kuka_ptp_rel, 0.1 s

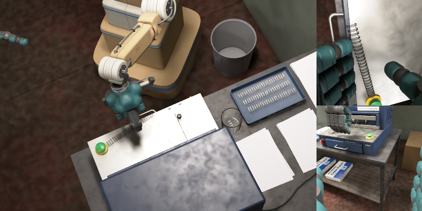R joints 36 31 60 104 -77 15, 680 -197 1028, 33 92 -21, 93 -36 -7, 156, tips 0 -96 181, 43 93 184, 14 93 184, -14 93 184, -43 93 184. L joints 54 19 59 7 -101 -133, 716 336 965, 19 20 -96, 68 68 27, 51, tips 0 40 180, 43 -37 184, 14 -37 184, -14 -37 184, -43 -37 184. Torso joints 555. Camera 1274 832 2677, -34 -23 -91, -37 92 -10

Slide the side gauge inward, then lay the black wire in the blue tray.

R: PTP_REL {A1 -0.03, A2 0.01, A3 0.07, A4 0.00, A5 0.01, A6 0.03}
L: PTP_REL {A1 1.34, A2 -0.24, A3 -2.55, A4 0.68, A5 0.73, A6 0.27}
L: GRIP(51.5)
